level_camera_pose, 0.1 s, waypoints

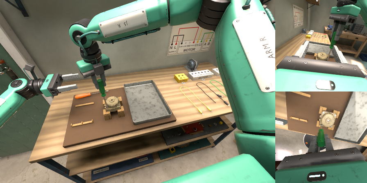R -163 316 386, 0 100 1, 78 -1 62, 21. L -291 324 422, 97 -2 26, 26 0 -97, 75. Base. Camera 582, 0 68 73, 100 0 0
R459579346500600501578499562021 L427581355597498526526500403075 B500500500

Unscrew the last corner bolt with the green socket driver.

R459579346500600500517500599000 L427581355597499526526500403075
